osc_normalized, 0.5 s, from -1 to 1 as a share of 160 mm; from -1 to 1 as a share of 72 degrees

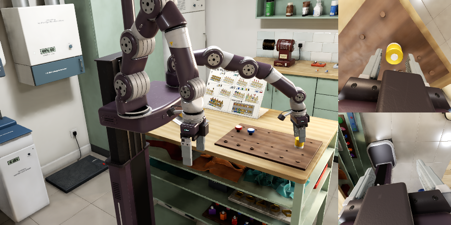R 330 -248 268, 0 0 -100, 0 -100 0, 94. L 593 421 69, 13 7 -99, 46 -89 0, 55. Base. Camera 693 -1024 759, -46 81 -37, 88 48 -6

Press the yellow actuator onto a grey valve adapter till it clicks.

[0.000, 0.000, 0.000, 0.000, 0.000, 0.000, -1.00, -0.002, -0.002, -0.133, 0.000, 0.000, 0.000, -0.16, 0.000, 0.000, 0.000]
